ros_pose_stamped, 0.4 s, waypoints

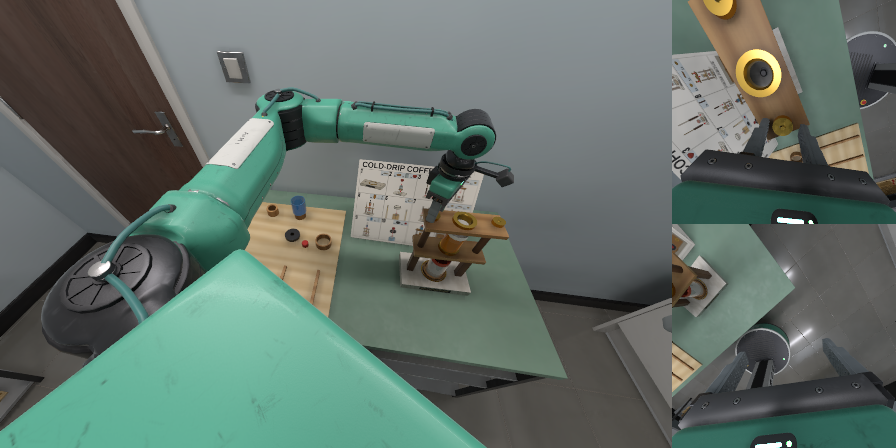R 487 -313 1148, 0 0 -100, 0 -100 0, 110. L 597 102 1049, 0 -1 -100, -100 6 0, 43. Base. Head 38 49. Camera 117 47 1477, 51 41 -76, 62 -78 0
right_pose: {position: {x: 0.4870, y: -0.3125, z: 1.1479}, orientation: {x: -1.000, y: 0.000, z: 0.001, w: 0.001}}
right_gripper: {position: 0.1100}
left_pose: {position: {x: 0.5973, y: 0.1017, z: 1.0492}, orientation: {x: 0.684, y: -0.729, z: 0.004, w: 0.002}}
left_gripper: {position: 0.0433}
base: {forward: 0.0000, left: 0.0000, turn_left: 0.000}
head: {pan: 0.668, tilt: 0.854}

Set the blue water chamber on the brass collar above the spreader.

right_pose: {position: {x: 0.4867, y: -0.3129, z: 1.1479}, orientation: {x: -1.000, y: 0.000, z: 0.001, w: 0.000}}
left_pose: {position: {x: 0.5946, y: 0.1354, z: 1.0639}, orientation: {x: 0.686, y: -0.728, z: 0.004, w: 0.002}}
left_gripper: {position: 0.0493}
base: {forward: -0.0001, left: 0.0000, turn_left: 0.000}
